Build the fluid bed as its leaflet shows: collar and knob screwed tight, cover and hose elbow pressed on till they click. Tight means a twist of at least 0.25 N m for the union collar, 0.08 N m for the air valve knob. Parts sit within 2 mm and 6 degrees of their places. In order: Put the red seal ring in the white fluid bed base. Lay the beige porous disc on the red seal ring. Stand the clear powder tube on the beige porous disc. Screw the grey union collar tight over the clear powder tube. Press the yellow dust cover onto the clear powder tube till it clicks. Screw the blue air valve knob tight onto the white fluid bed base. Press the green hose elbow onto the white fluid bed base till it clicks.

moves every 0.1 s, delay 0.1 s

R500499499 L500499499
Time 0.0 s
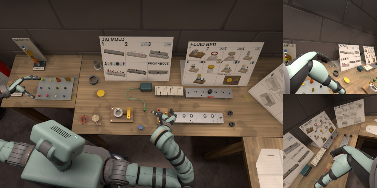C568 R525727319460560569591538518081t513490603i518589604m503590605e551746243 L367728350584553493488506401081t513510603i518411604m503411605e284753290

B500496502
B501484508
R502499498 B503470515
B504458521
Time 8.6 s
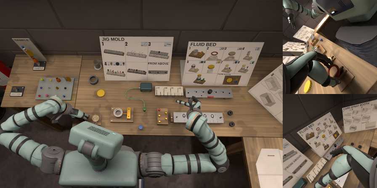C568 R554727334451560563587538531081t513490603i518589604m503590605e590746263 L412784326500600501400500509039t513489605i520437606m505437605e326748295

L512484499512504497500
L525481501513504495500
L538482503513505493500i499503499
L545486504513505491500t501494500
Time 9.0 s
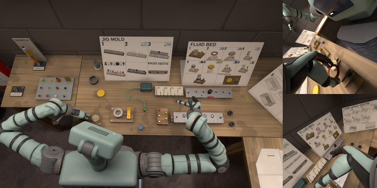C568 R554727333451560563587538531081t513490603i518589604m503590605e590746263 L421777327506598517401504516039t513488604i520437606m505436605e330750303

L548489505512505490500
L549491505508506492500
L550494505502506495500
L549497506495505500500
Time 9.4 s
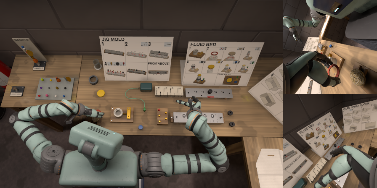C568 R554727334451560563587538531081t513490603i518589604m503590605e590746263 L442773330519594529404512525039t514488605i520437605m505436605e346757322

L546499507491505505500e554498538
L539501506489505508500e550494530
L531503504489504510500e543491522
L520504502489504511500
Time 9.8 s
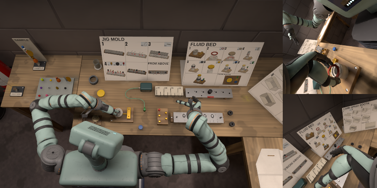C568 R554728334451560563587538531081t513490603i518589604m503590605e590746263 L461774333512598514405507531039t514488605i520437605m505436605e368754336

L511505501489504510500
L504503501494503506500
hold
Lt499494499
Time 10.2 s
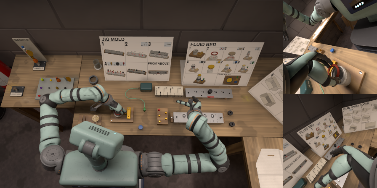C568 R554727334451560563587538531081t513490603i518589604m503590605e590746263 L466776334500600501407499535039t514488605i520437605m505436605e375751338

hold
hold
hold
hold
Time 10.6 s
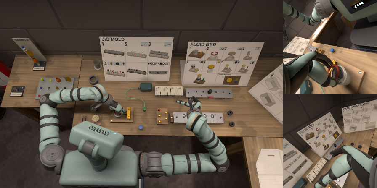C568 R554727334451560563587538531081t513490603i518589604m503590605e590746263 L466776333500600501406500535039t513488604i520437605m505436605e375751338

hold
L498502499
L497505499
L497506498
L498506498t500496500i500502500
